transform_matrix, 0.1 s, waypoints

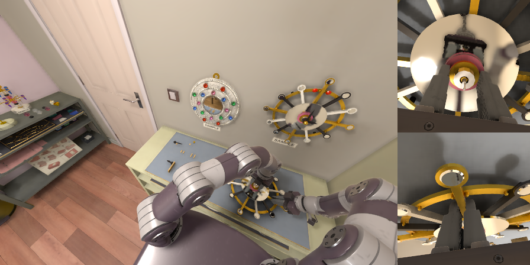R 411 -238 849, 17 55 -82, -95 30 1, 8. L 445 -131 868, 0 0 -100, -35 -93 0, 39. Base. Camera 17 31 1609, 64 29 -71, 41 -91 0
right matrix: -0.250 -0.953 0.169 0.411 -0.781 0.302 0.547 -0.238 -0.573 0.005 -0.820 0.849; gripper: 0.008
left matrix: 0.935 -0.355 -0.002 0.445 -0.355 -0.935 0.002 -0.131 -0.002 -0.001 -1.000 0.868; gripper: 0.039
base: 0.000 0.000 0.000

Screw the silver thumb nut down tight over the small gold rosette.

right matrix: -0.261 -0.951 0.164 0.411 -0.780 0.308 0.545 -0.238 -0.569 0.015 -0.822 0.848; gripper: 0.000
left matrix: 0.951 0.308 -0.004 0.445 0.308 -0.951 0.002 -0.131 -0.003 -0.003 -1.000 0.868
